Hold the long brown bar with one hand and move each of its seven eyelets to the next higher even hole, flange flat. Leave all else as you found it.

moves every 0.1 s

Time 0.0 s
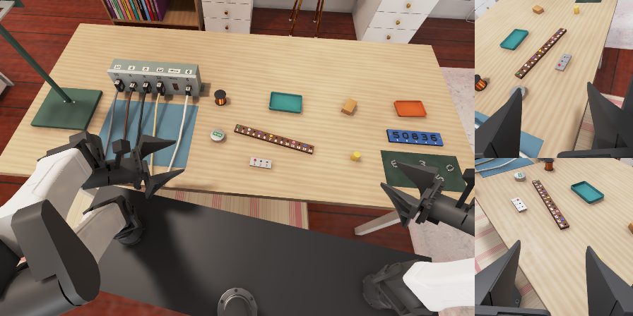C564 R590634307436547561572508569075 L462627319583544534536505407075

R500500500500500500460 L500500500500500500472
R499501502500498498460 L502501502503503502500
R498502504501494495460 L504502505507507505500
R497503508502489490481 L507504509513513509500
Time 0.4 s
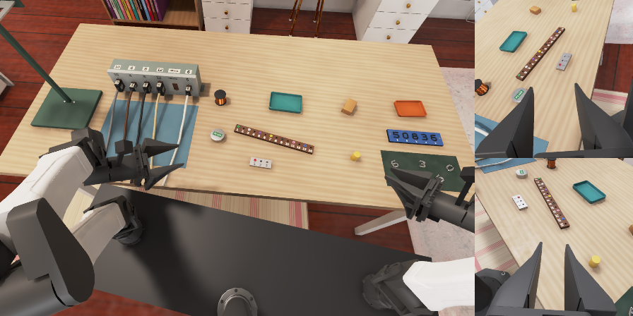C564 R589635308435549558569505572021 L463628321583545532530512405047

R495504511502484485500 L510506513518519512500
R492506514503481482500 L514507517522523514500
R490508517503479481500 L517509521524525514500
R488509520504479481500 L520510525525526513500
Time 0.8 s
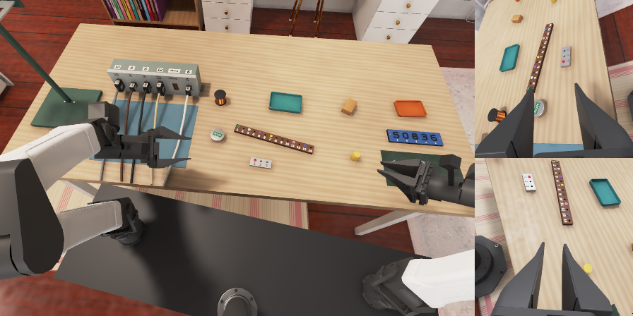C564 R587636313435560547552490585021 L468630326583551522502537407047

R486510523504479481500 L523511527525527512500
R484510524505478481500 L524511528525527512500
R483511524505478481500 L524510528525527511500
R483510524506478482500 L523510527525528510500
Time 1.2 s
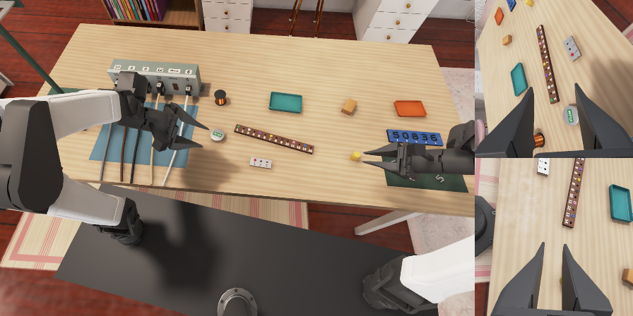C564 R580640323442574533519473595021 L477634337580559510461564434047

R483509524506478482500 L523510526524528509500
R484509525506478482500 L523511525523529509500
R484509525506479482500 L524510525523529508500
R484510525506479483500 L524510525523529507500
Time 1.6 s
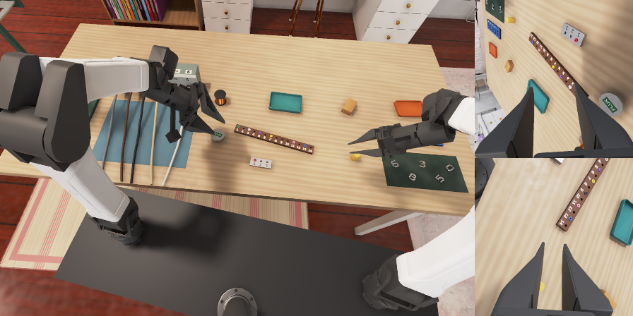C564 R574644333452584524486465593021 L486637347575566500436573475047

R483510525507479483500 L524510525524529506500
R484509524507478483500 L523511524523530505500
R484508524507479483500 L524510524522530504500
R484508525508479483500 L524510525522530504500
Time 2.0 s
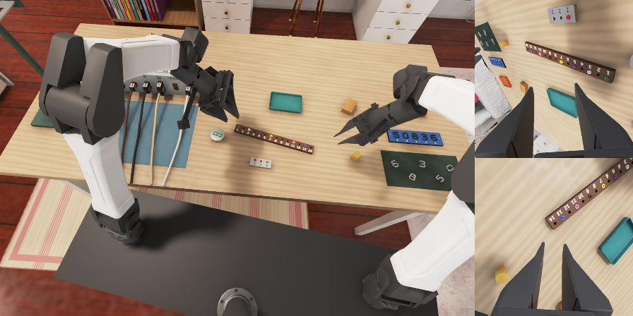C564 R569647341464591522457463582021 L494640355570571493431570518047

R483509525508479483500 L524511525522530504500
R483512524508478483500 L523514524522531503500
R484516522508479482500 L521518521521532502500
R487520517509479483500 L518522516521532502500
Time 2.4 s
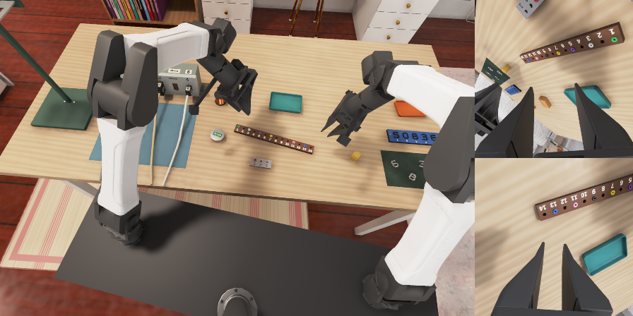C564 R563651350478595524429468563021 L503645364564576488445556562047

R489523512509479483500 L514527513521532502500
R493523508510479483500 L509530510521532501500
R497522504510480483500 L505531504520532501500
R498520502510480484500 L502528501519532500500
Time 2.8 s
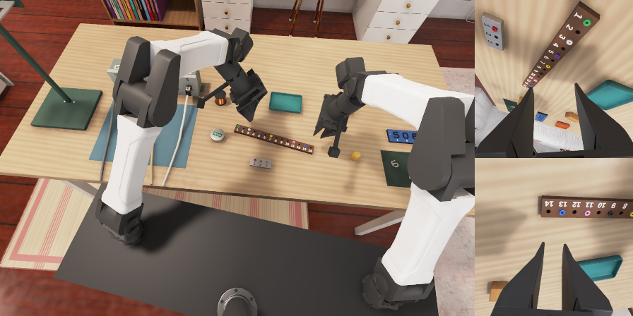C564 R559661354494594533408482534021 L507657368555582484482531593047

R499517502510480484500 L501524500519532500500
R500514501511482484500 L501520499518531500500
R500512501510483485500 L500518499517529500500
R500511500508487488500 L500515499513524499500
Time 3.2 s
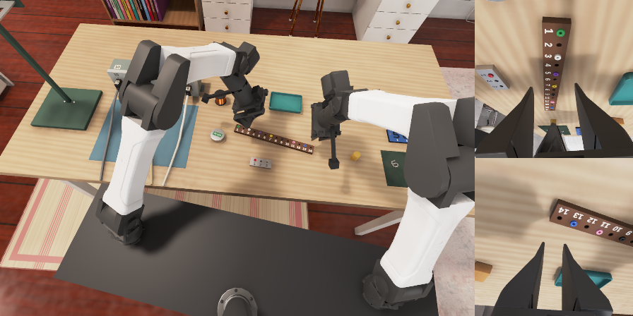C564 R559666354503589545401498510021 L507665367549585482520509597047

R499509500506491492500 L500511499508516499500
R499506499503495496500 L500506500504508500500
L499503500502503500500
L499502500
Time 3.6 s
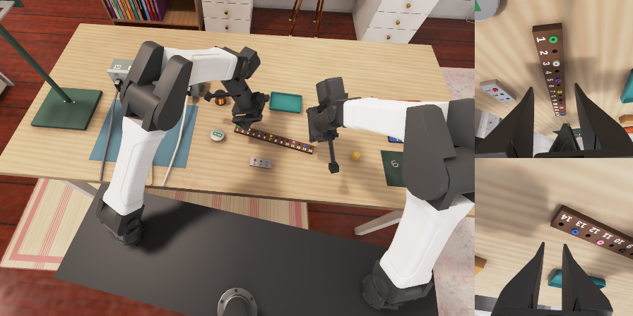C564 R559668354505588548400503504021 L507667367547586481530504595047

hold
hold
R496501501501500501500 L500505501
R490503502501500502500 L500512501
R486505502502501503500 L501520500501500501500
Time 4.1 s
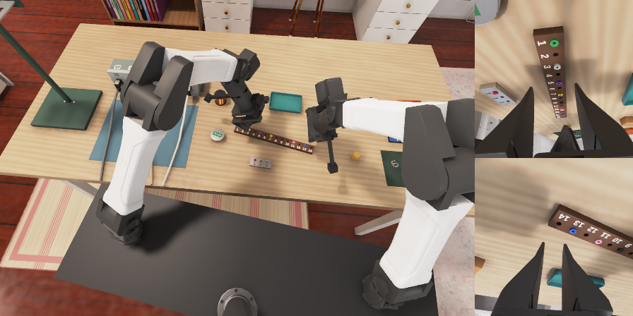C564 R558668354504588548400502504021 L507668367547586481530504595047

R484508501503502504500 L501523500501499501500
R488509500503502504500 L500522501
R494509500502501503500 L500518501
R499507500 L500512500
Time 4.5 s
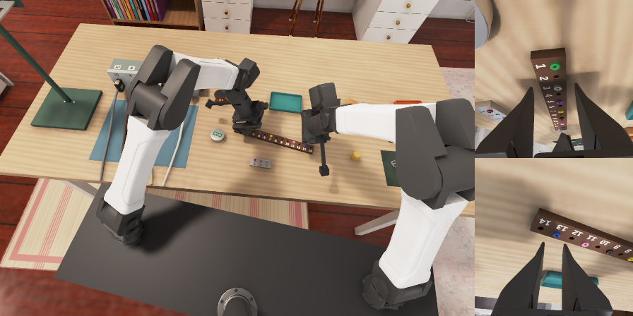C564 R553672354501586551400497506021 L507677367547587482530503595047

R499504500501500501500
hold
hold
L500501500500500500476
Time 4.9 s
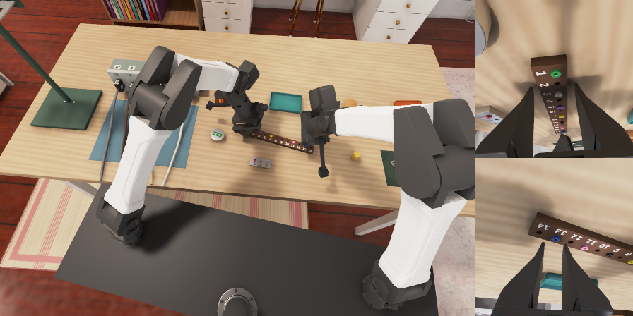C564 R553672354501586552400497506021 L507678367547587482530503595047

hold
hold
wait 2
L495505500500499503500
L489511500500499506490
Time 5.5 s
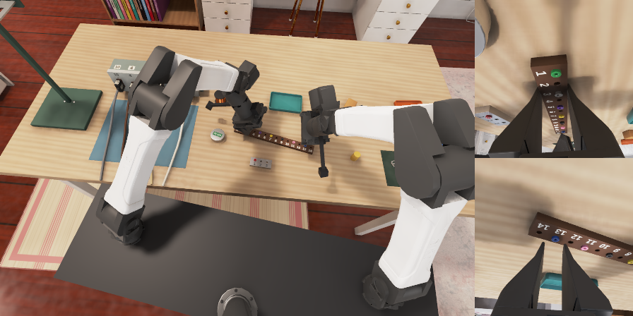C564 R553672354501586552400497506021 L507678367547587483529503596029

L487514500501499508500
L488513499
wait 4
R498503500
R497505499
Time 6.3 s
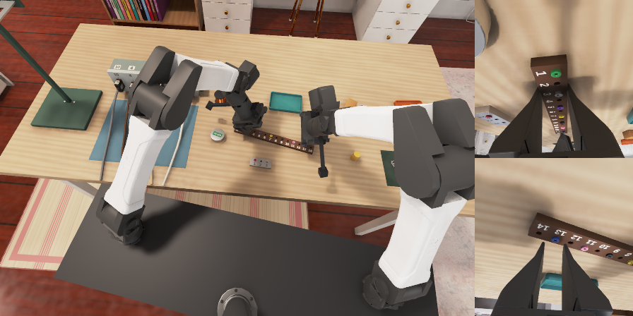C564 R553673354501586552400497506021 L507679367546587483529504595029

R499506500500500501500
R500505500
hold
hold
R500501500500500500486
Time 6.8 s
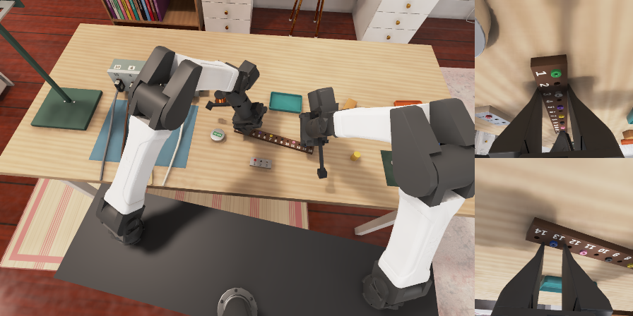C564 R553674354500586552400496506021 L507679367546587483529504595029

hold
hold
hold
hold
R499498500500500500497
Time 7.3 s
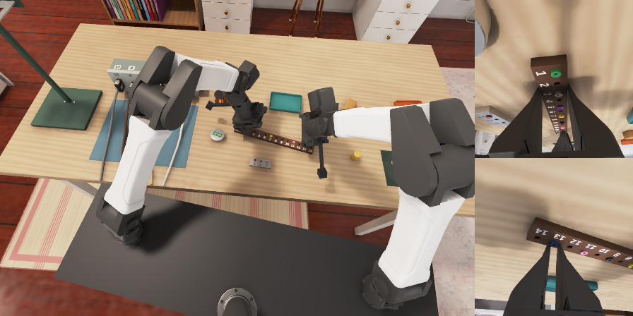C564 R553674354500585552400496506008 L507679367546587483529504595029

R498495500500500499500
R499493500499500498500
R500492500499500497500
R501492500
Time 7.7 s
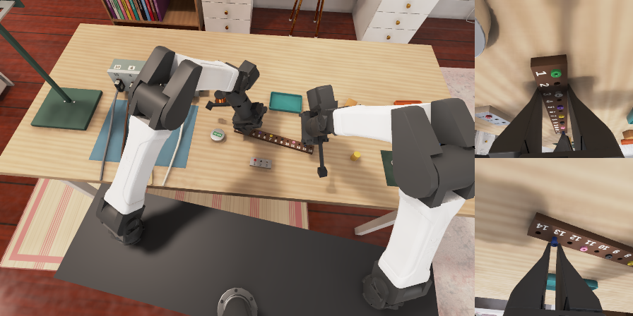C564 R553672354502586551400499506008 L507679367546587483529504595029

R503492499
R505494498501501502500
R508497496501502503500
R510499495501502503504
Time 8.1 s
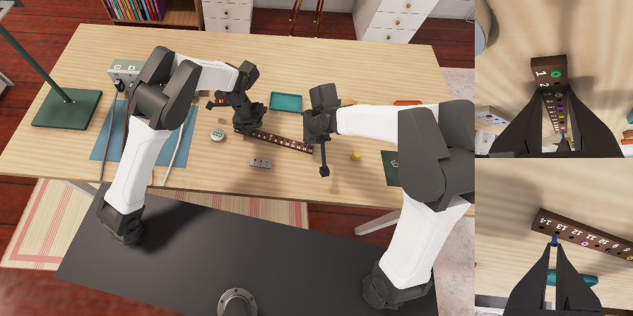C564 R554670354502586552400498507008 L507679367546587483529504596029

R510500496
R508500498
R505501499
R503501500
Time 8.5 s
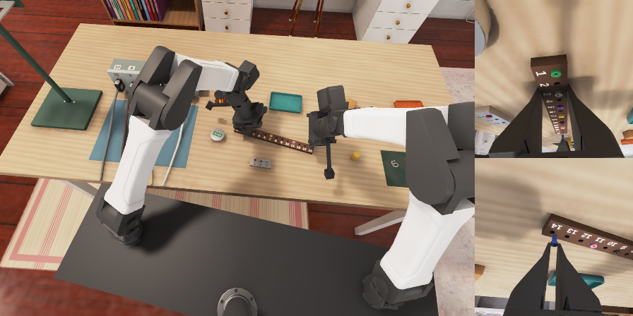C564 R558670352501585552400496509008 L507679367546587483529504596029

hold
R500500501500500500500
hold
hold
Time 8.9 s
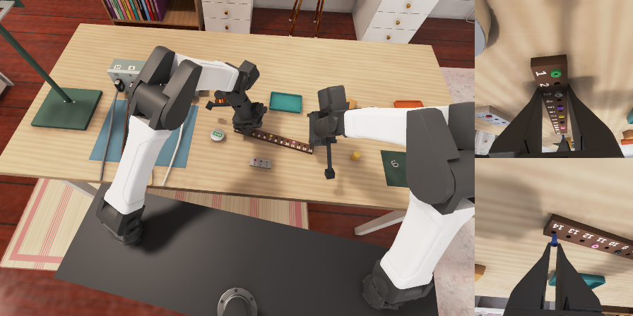C564 R558670353501585552400496509008 L507679367546587483529504596029

R500500500
hold
R501501500
hold
R501500500
hold
hold
R500501500500500500500
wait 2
